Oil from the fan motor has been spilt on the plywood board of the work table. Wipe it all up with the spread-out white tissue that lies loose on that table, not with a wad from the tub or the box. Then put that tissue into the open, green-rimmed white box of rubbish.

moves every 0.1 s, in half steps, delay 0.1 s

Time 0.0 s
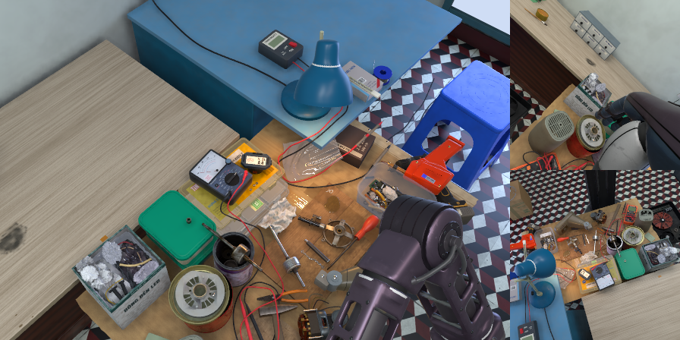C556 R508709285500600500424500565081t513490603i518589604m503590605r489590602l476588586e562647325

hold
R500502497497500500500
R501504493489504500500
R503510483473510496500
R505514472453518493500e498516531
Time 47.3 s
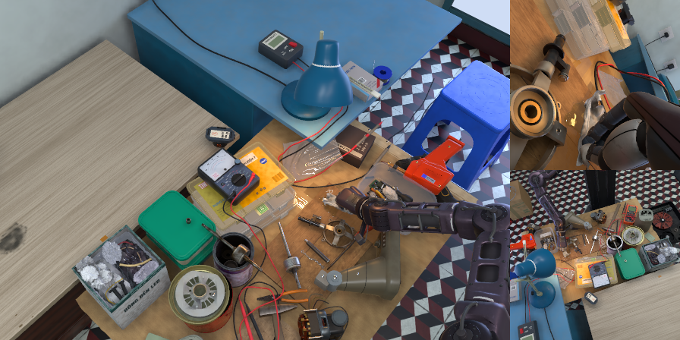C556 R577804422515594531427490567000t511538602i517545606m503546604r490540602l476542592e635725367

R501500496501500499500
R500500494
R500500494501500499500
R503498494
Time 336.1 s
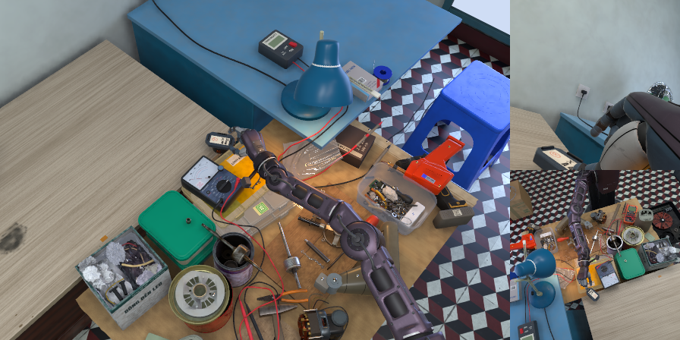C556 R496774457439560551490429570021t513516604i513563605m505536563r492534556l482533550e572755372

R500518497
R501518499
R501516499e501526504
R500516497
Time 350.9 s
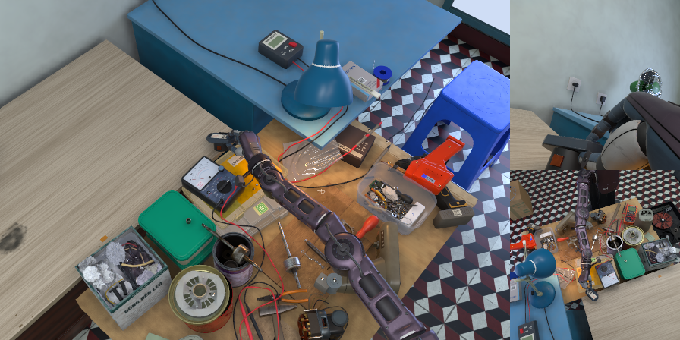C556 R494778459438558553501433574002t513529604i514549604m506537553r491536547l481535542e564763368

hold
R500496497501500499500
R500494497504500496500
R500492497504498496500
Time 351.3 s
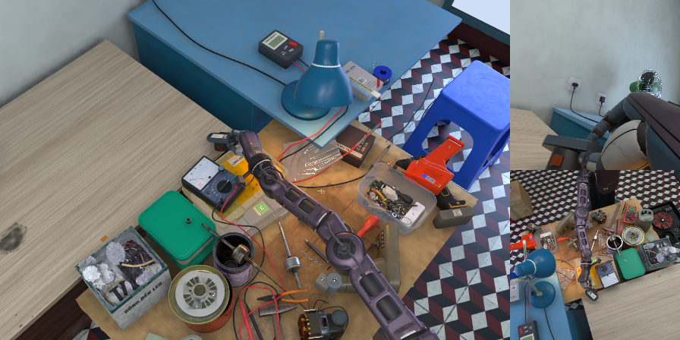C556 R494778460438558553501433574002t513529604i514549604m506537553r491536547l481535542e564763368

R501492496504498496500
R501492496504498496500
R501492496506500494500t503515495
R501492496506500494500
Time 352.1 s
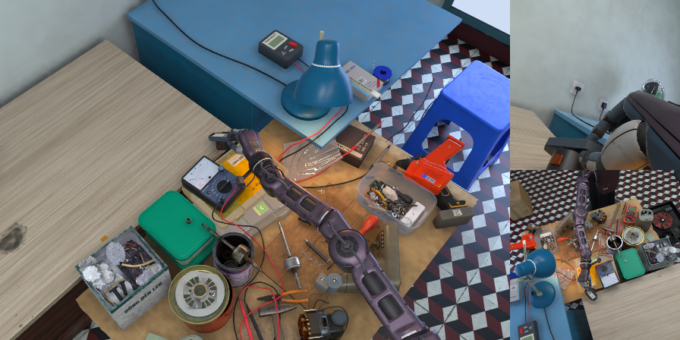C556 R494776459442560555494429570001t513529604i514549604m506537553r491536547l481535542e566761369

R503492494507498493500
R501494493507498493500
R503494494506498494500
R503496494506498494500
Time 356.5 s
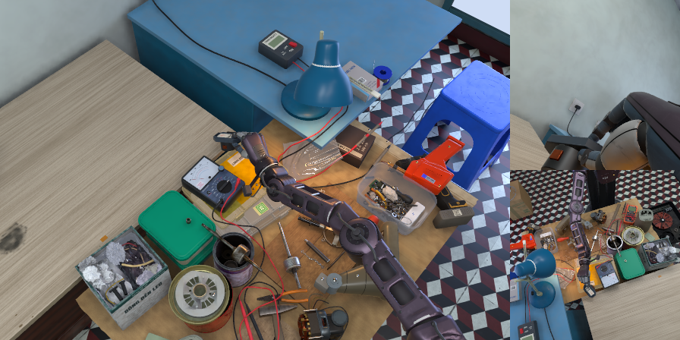C556 R498773456445553564483418554001t515530604i513550605m506537553r491536547l481535542e571749370

hold
hold
hold
hold
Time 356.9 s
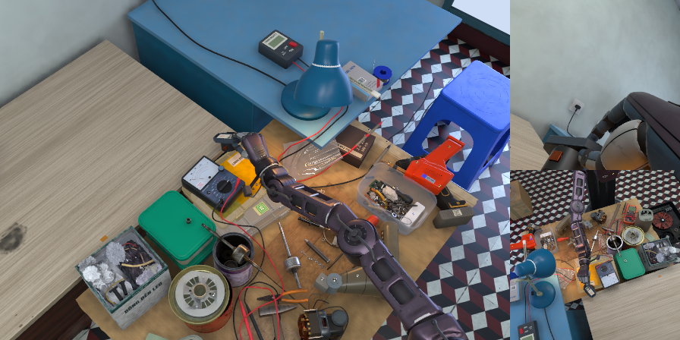C556 R498773456445553564484418554001t515530604i514549605m506537553r491536547l481535542e569749369

R503490494503500500500t500517493i502482492
R507488493t501519492i503481491
R511488489504498501500t501521491i501479490
R515492487t504521492
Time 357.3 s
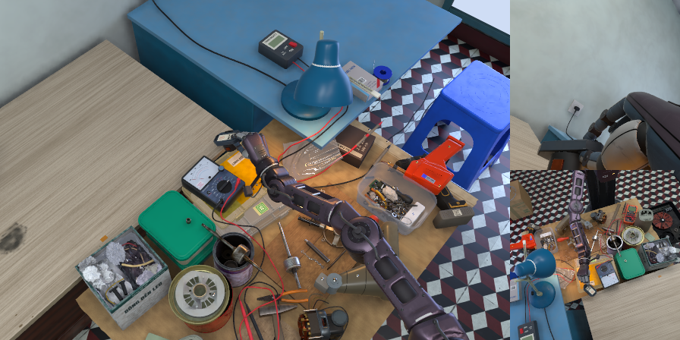C556 R499772455445553565484417553000t512530603i515549605m506537553r491536547l481535542e571748370

R515494484504496501500i504480491
R518496484504496501500t504520492i503481492
R520498486507496501500t503518493i503483493
R521500484507496501500t503515494i502485494
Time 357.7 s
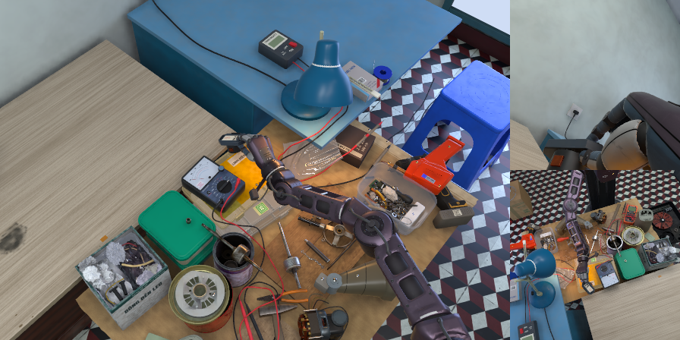C556 R502772453443550565483415551000t513530604i515549605m506537553r491536547l481535542e578746373

R520500483504494501500t503513496i500487495
R520498483504494501500t503511496i502489496
R521498484506494500500t502510497i501490497
R520500486506496500500t501509497i501491497
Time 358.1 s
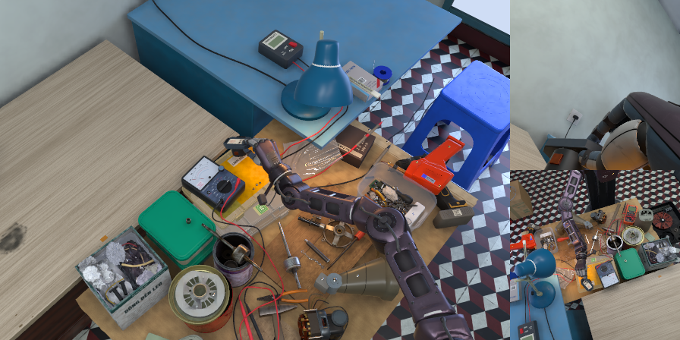C556 R506772450441547565482413547001t514530604i514549605m506537553r491536547l481535542e585746374

R513500490504496501500t501508497i501491497
Rt501507498i501492497e501496501
Ri501493497
Rt501509497i501491497
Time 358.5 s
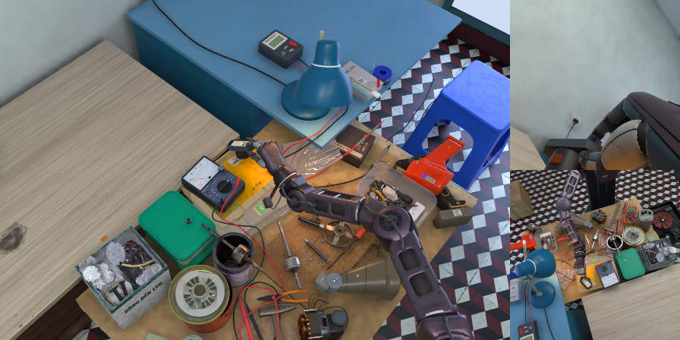C556 R508772449439546565481412545002t513529604i513549605m506537553r491536547l481535542e589745375

Rt501512496i502489496
R503496494500498500500t502516494i503485494
R510498490501494501500
R518500487504490501500
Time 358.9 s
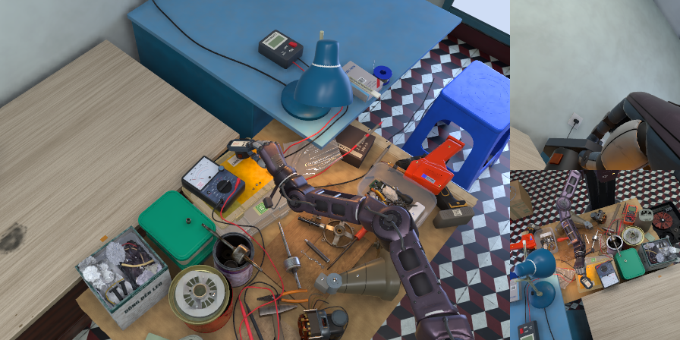C556 R508772448438546564481412544001t513529604i514549605m506537553r491536547l481535542e589745375

R522502486504490501500
R520502486504488501500i501484494
R520502486503488503500
R520502486503488503500
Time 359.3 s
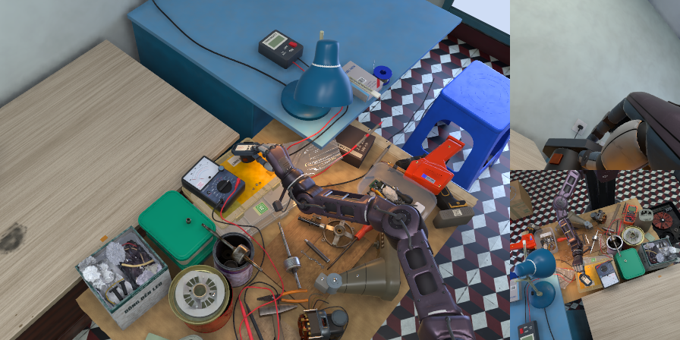C556 R512773446433544560479411541001t513530604i513549605m506537553r491536547l481535542e594745376

R520502486504488501500t501514495i502487494e524508501
R515502487503490500500t501512496i502489495e527516498
R511504491501494501500t501510497i502491496e520520497
R506504494t501511496i502489496e508516497
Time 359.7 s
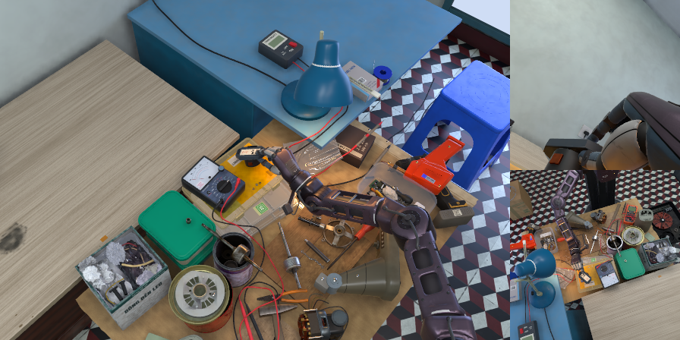C556 R515774444429542556477410538001t513529604i513549605m506537553r491536547l481535542e599746376

R503504494t502515495i503485494e504512499
R501502496t502517494i503483493e501506499
R503504497t502518493i503482492e501508499
R501502496e501506499
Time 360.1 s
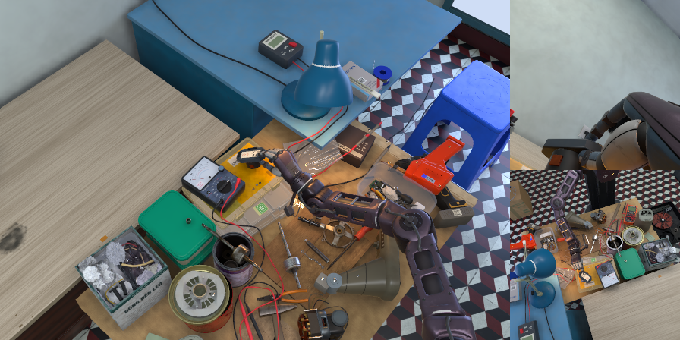C556 R516775443428542556477410537001t513530604i516549605m506537553r491536547l481535542e601749375

Rt502517494i501484493
hold
Rt503516494i503485494
Rt502515495i502486495
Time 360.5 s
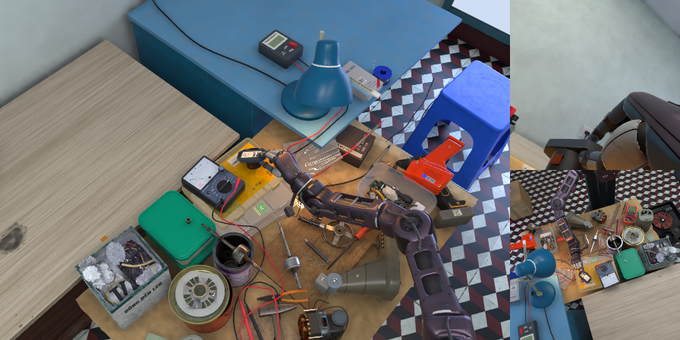C556 R516776443428541556477410537001t513530604i513549605m506537553r491536547l481535542e601749375

Rt502514495i502487495
R500498497t502513496
R500498497500502497500t501511496i502489496
R500500497499502496500t501510497i502490497
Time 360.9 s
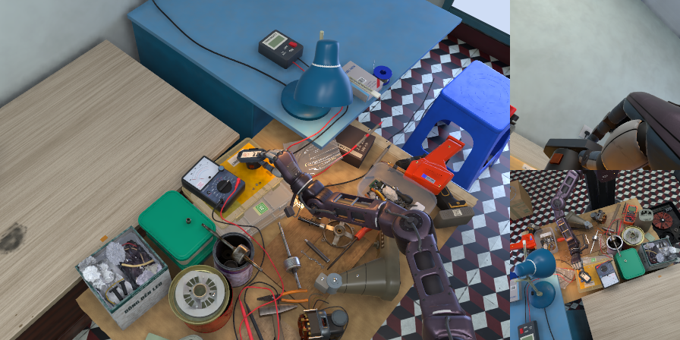C556 R516776443428542556477410537001t513530604i513549605m506537553r491536547l481535542e601749375

Rt501509497i501491497
R500498497499500499500t501508497
Rt501507498i501492497
hold
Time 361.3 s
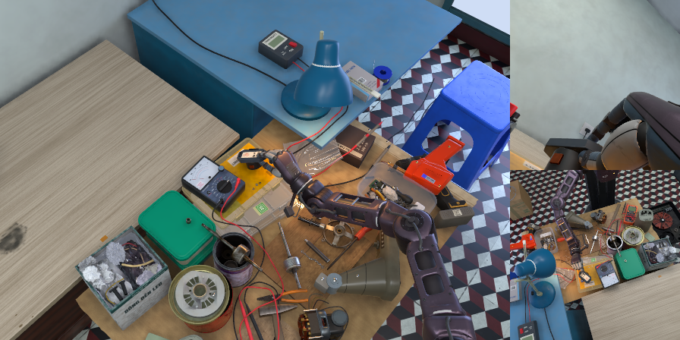C556 R516776443430544556475411539002t513529604i513549605m506537553r491536547l481535542e601749375

Rt501509497i502491497l500500501
Rt501512496i502489496
Rt501506498i501494498l501500500
Rt500499500i499500500l500500499
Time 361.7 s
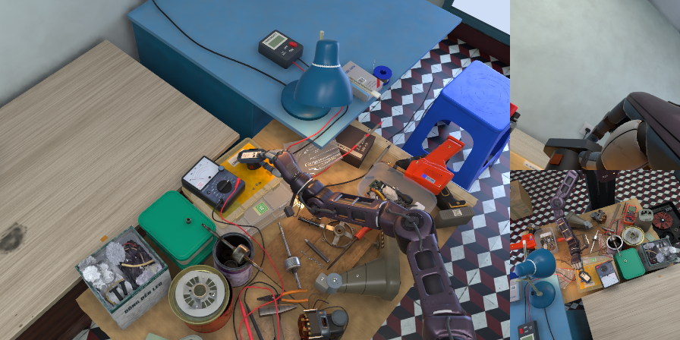C556 R516776443430544556475411539002t513529604i514549605m506537553r491536547l481535543e601749375

Rt500497500i499502500
Ri499502500
Ri500502500
Ri500501500
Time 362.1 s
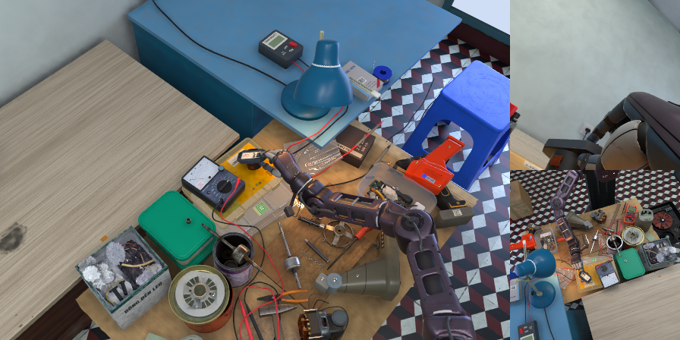C556 R516776443430544556475411539006t513526604i513551605m506537553r491536547l481535542e601749375

hold
hold
R501500496
R501502496500500497500
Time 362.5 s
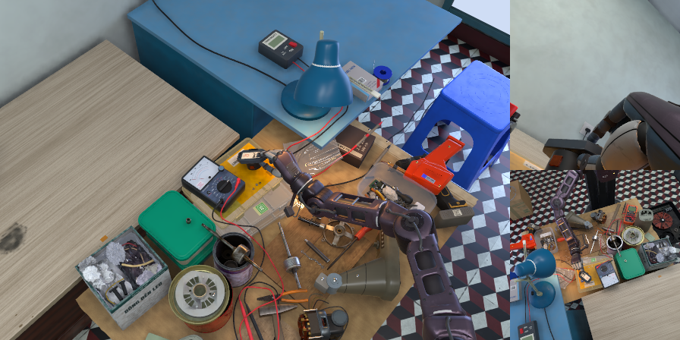C556 R516776443430544556475411539006t513526604i513552605m506537553r491536547l481535542e601749375

R503504497
R503502497500500497500
R503502494499500499500
R503502494499500499500
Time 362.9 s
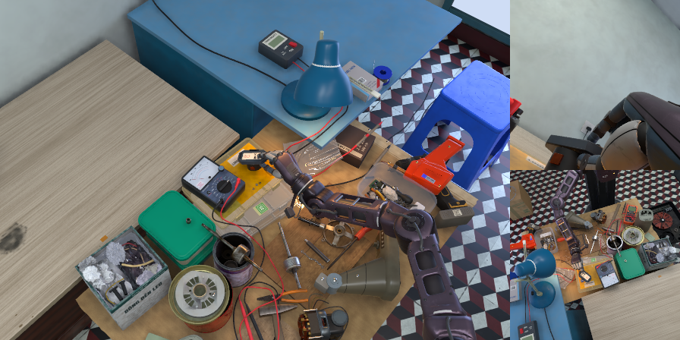C556 R516777443430545556474412539006t513526604i513552605m506537553r491536547l481535542e602749375

R503502494500500497500
R501502496500500497500
R501500496
hold
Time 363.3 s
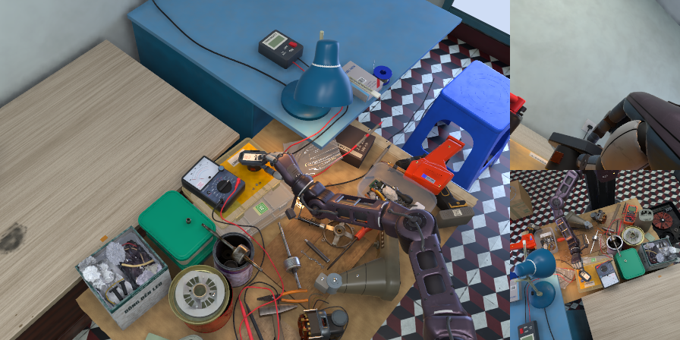C556 R517778442431547555472412539006t513526604i513552605m506537553r491536547l481535542e603749375

hold
hold
hold
hold
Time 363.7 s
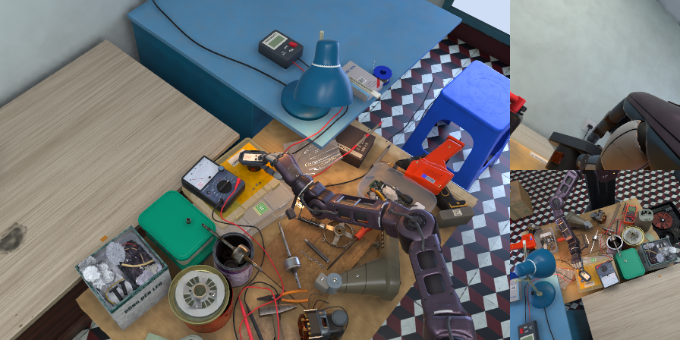C556 R517778442431547555472412539006t513526604i513552605m506537553r491536547l481535542e603749375

hold
R500500497499500499500i500501500
Rt501499500
R503502497500500497500i500501500
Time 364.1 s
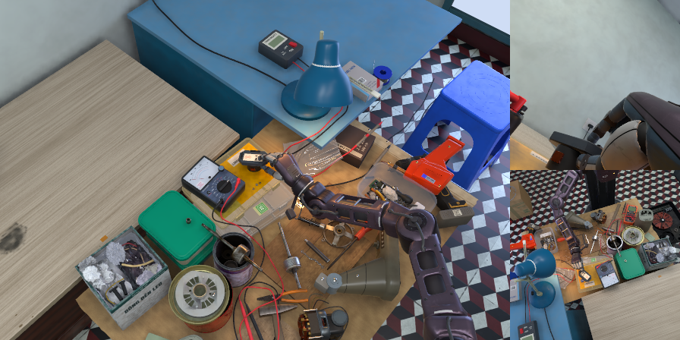C556 R517778442431547555472413540007t513526604i513552605m506537553r491536547l481535542e603749375

R503502497500500497500t501498500i500502500
R503502497497500497500t500499500
R501502496t500498500i500503500m500500502r500500501l501500501
R500502497499500499500t499498500m500500505l501498504
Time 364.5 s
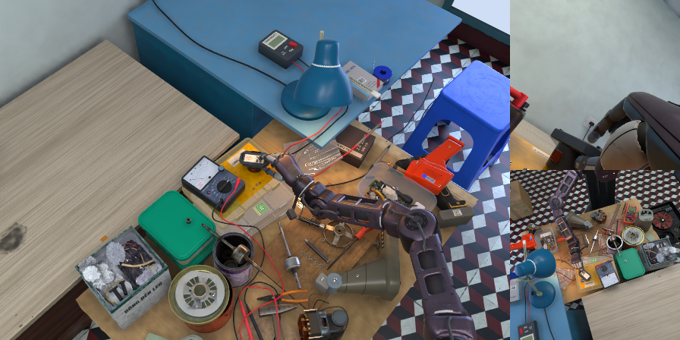C556 R517779442432549554471414541010t514523604i513554605m506537553r491536547l481535542e603749375

R500502497t499494500i500505500m500499506r500498505l501499503
R500502497m500499506r500499503l501499505
Rt499495500i499503500r501498504l500500503
R501500499t500499500m499500503r501499503
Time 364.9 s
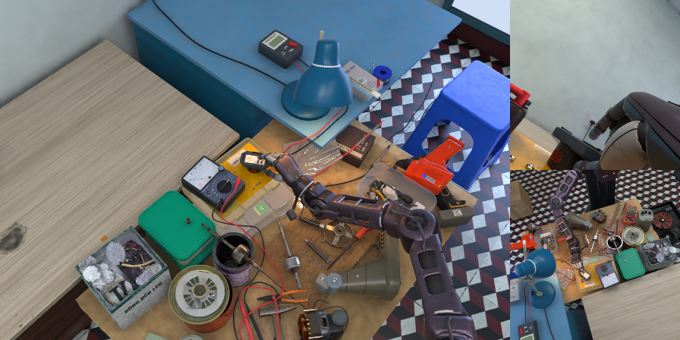C556 R517780442432550554470414541017t513518604i513559605m506536560r491535551l482534547e604749375

Rt500501500i500501500l500500501
Rr500500503l501499502
hold
hold
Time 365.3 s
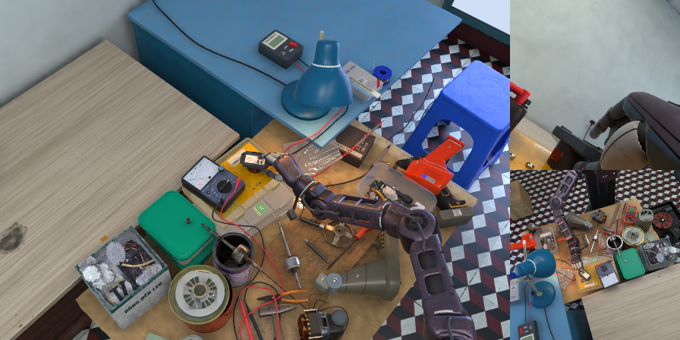C556 R518780442432550554470414541018t513518604i513560605m505536562r492533555l482533549e604749375

R503498494499500499500i500501500
R507496490497500497500t500499500
R510494487497500497500
R510494487499500496500t500498500i499502500
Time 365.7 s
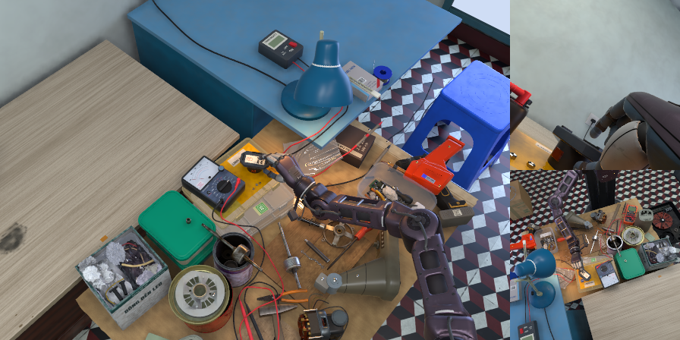C556 R518780441433551554469415543018t513518604i513561605m505536562r492533556l482533550e605748375

R508496489499500496500
R508496489497500497500t500498500
R510494490497500497500i500501500
R508494489497500497500
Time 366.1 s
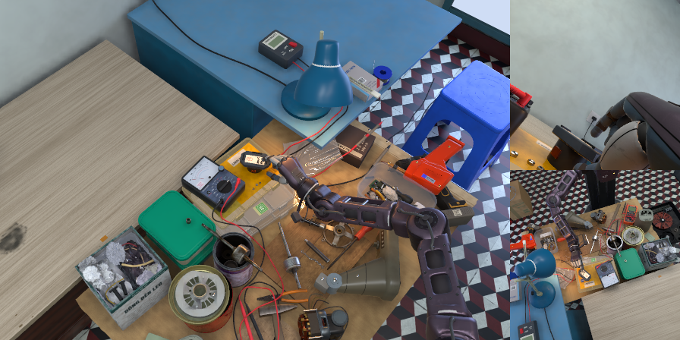C556 R520780439434554553467416544021t512516604i512563605m505536562r492533556l482533550e608747375

R506496491
hold
hold
hold
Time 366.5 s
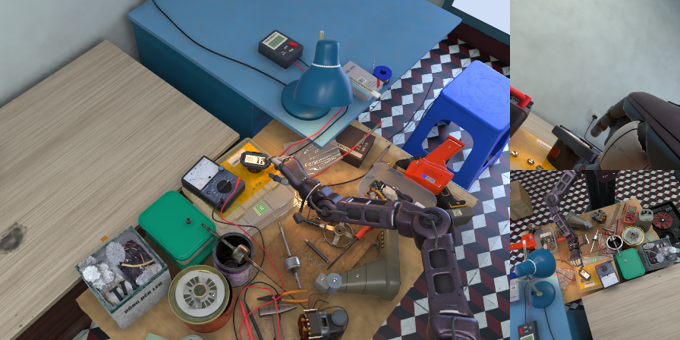C556 R521779438435555552467417545022t512516604i513563605m505536562r492533556l482533550e610746375

hold
R500496497
R500488497e500488500
R500476497e500476500
